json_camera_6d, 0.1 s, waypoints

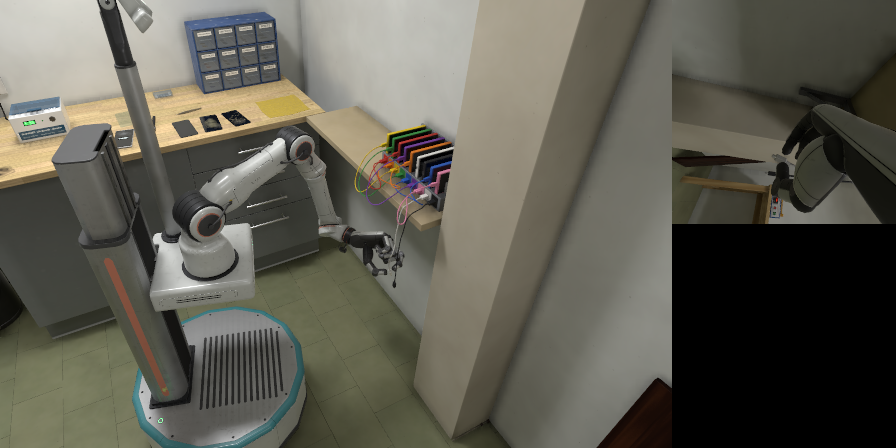R 196 172 1576, 36 79 -50, 92 -38 6, 6, tips 23 46 154, 25 85 156, 9 61 99, -13 57 88, -30 57 79. Base. Camera 1728, -1 -79 -61
{"arm": {"position": [0.196, 0.172, 1.576], "rotation": [0.143, 0.484, 0.863, 0.923, -0.380, 0.060], "gripper": 0.006, "thumb": [0.023, 0.046, 0.154], "index": [0.025, 0.085, 0.156], "middle": [0.009, 0.061, 0.099], "ring": [-0.013, 0.057, 0.088], "little": [-0.030, 0.057, 0.079]}, "base": [0.000, 0.000, 0.000]}

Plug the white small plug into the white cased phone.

{"arm": {"position": [0.196, 0.172, 1.577], "rotation": [0.143, 0.483, 0.864, 0.923, -0.380, 0.060], "gripper": 0.007, "thumb": [0.024, 0.047, 0.154], "index": [0.025, 0.085, 0.156], "middle": [0.009, 0.062, 0.104], "ring": [-0.014, 0.058, 0.092], "little": [-0.029, 0.055, 0.082]}, "base": [0.000, 0.000, 0.000]}
